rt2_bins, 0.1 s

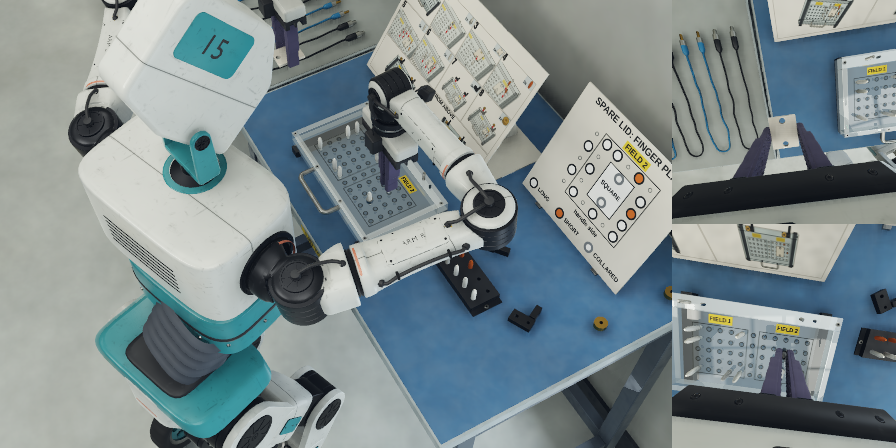R 421 -113 66, 0 0 -100, -36 -93 0, 8. L 514 242 128, 0 0 -100, -36 -93 0, 47. Base. Camera -398 -762 1402, 41 40 -82, 66 -75 -4

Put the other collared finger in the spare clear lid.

0 128 128 126 128 128 128 255 128 128 128 128 128 128 182 128 128 128
